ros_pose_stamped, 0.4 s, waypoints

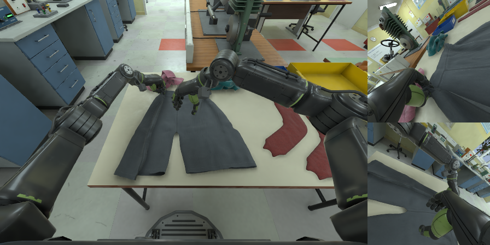R 495 -6 126, 0 0 -100, 42 91 0, 50, tips 15 14 125, 21 79 125, 4 79 125, -12 79 122, -28 81 110. L 714 122 29, 16 -19 -97, -62 74 -25, 0, tips 10 -50 119, 22 -57 125, 4 -62 127, -12 -51 122, -27 -53 109. Base. Head 0 50. Camera 101 0 518, 64 0 -77, 0 -100 0
right_pose: {position: {x: 0.4954, y: -0.0063, z: 0.1257}, orientation: {x: 0.215, y: 0.977, z: 0.001, w: 0.001}}
right_gripper: {position: 0.0500}
right_thumb: {thumb_x: 0.0153, thumb_y: 0.0140, thumb_z: 0.1246}
right_index: {index_x: 0.0211, index_y: 0.0790, index_z: 0.1254}
right_middle: {middle_x: 0.0039, middle_y: 0.0790, middle_z: 0.1251}
right_ring: {ring_x: -0.0121, ring_y: 0.0792, ring_z: 0.1218}
right_little: {little_x: -0.0280, little_y: 0.0815, little_z: 0.1096}
left_pose: {position: {x: 0.7140, y: 0.1223, z: 0.0295}, orientation: {x: -0.338, y: 0.933, z: -0.118, w: 0.043}}
left_gripper: {position: 0.0000}
left_thumb: {thumb_x: 0.0096, thumb_y: -0.0504, thumb_z: 0.1194}
left_index: {index_x: 0.0220, index_y: -0.0565, index_z: 0.1255}
left_middle: {middle_x: 0.0043, middle_y: -0.0617, middle_z: 0.1274}
left_ring: {ring_x: -0.0124, ring_y: -0.0514, ring_z: 0.1219}
left_little: {little_x: -0.0273, little_y: -0.0531, little_z: 0.1095}
base: {forward: 0.0000, left: 0.0000, turn_left: 0.000}
head: {pan: 0.001, tilt: 0.873}

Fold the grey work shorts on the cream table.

right_pose: {position: {x: 0.4350, y: 0.0466, z: 0.1213}, orientation: {x: 0.183, y: 0.983, z: 0.000, w: -0.001}}
right_thumb: {thumb_x: 0.0153, thumb_y: 0.0140, thumb_z: 0.1244}
right_index: {index_x: 0.0210, index_y: 0.0789, index_z: 0.1255}
right_middle: {middle_x: 0.0038, middle_y: 0.0792, middle_z: 0.1252}
right_ring: {ring_x: -0.0121, ring_y: 0.0794, ring_z: 0.1218}
right_little: {little_x: -0.0280, little_y: 0.0816, little_z: 0.1096}
left_pose: {position: {x: 0.7142, y: 0.1224, z: 0.0295}, orientation: {x: -0.338, y: 0.933, z: -0.118, w: 0.043}}
left_thumb: {thumb_x: 0.0196, thumb_y: -0.0772, thumb_z: 0.1029}
left_index: {index_x: 0.0196, index_y: -0.0344, index_z: 0.1145}
left_middle: {middle_x: 0.0050, middle_y: -0.0444, middle_z: 0.1194}
left_ring: {ring_x: -0.0121, ring_y: -0.0508, ring_z: 0.1213}
left_little: {little_x: -0.0272, little_y: -0.0531, little_z: 0.1095}
head: {pan: -0.001, tilt: 0.873}
